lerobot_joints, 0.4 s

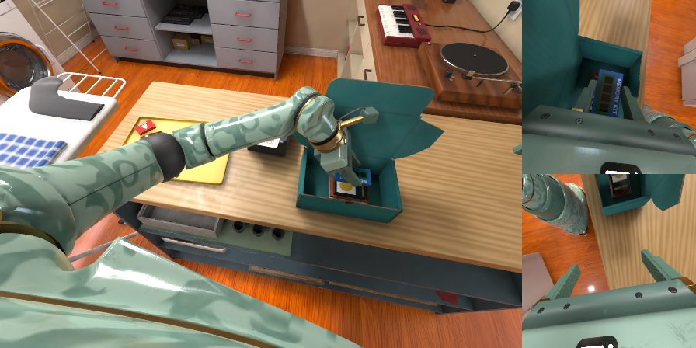R joints 72 54 -46 96 145 -142 -8, 475 -312 1086, -5 22 -97, 98 20 0, 110. L joints 55 16 -60 91 -137 77 -43, 491 -65 944, 12 -64 -76, -98 -19 0, 44. Torso joints 359. Base. Head 22 56. Camera 125 26 1384, 52 21 -83, 38 -93 0
{"right_j1.pos": 71.5, "right_j2.pos": 53.6, "right_j3.pos": -45.7, "right_j4.pos": 95.9, "right_j5.pos": 144.8, "right_j6.pos": -141.5, "right_j7.pos": -7.5, "right_grip.pos": 100, "left_j1.pos": 55.5, "left_j2.pos": 15.7, "left_j3.pos": -59.7, "left_j4.pos": 90.8, "left_j5.pos": -137.4, "left_j6.pos": 77.0, "left_j7.pos": -42.9, "left_grip.pos": 40, "t1.pos": 358.8, "forward.pos": 0.0, "left.pos": 0.0, "turn_left.pos": 0.0, "pan.pos": 22.1, "tilt.pos": 55.7}

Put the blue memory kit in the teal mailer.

{"right_j1.pos": 71.5, "right_j2.pos": 53.6, "right_j3.pos": -45.6, "right_j4.pos": 96.0, "right_j5.pos": 144.9, "right_j6.pos": -141.5, "right_j7.pos": -7.5, "right_grip.pos": 100, "left_j1.pos": 52.4, "left_j2.pos": 11.3, "left_j3.pos": -60.7, "left_j4.pos": 80.2, "left_j5.pos": -136.5, "left_j6.pos": 69.9, "left_j7.pos": -47.6, "left_grip.pos": 35, "t1.pos": 358.8, "forward.pos": 0.0, "left.pos": 0.0, "turn_left.pos": 0.0, "pan.pos": 22.1, "tilt.pos": 55.7}
